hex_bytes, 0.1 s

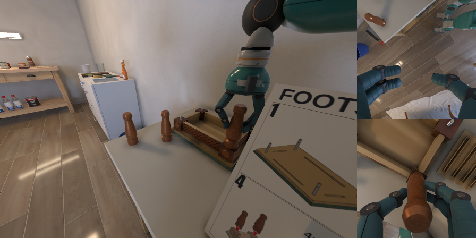R 157 167 282, 0 100 0, 96 0 -28, 26, tips 0 -23 145, 12 21 146, -12 20 146. L -302 -39 162, 0 100 1, 4 1 -100, 48, tips 0 33 130, 12 -32 131, -12 -32 130. Base. Head 0 28. Camera 1066, 0 47 88, 100 0 0

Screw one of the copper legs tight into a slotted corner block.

800800800800800800E8A80074D87680089384880088A8478008008008008008009E1800800800800800800800800800800800800800800
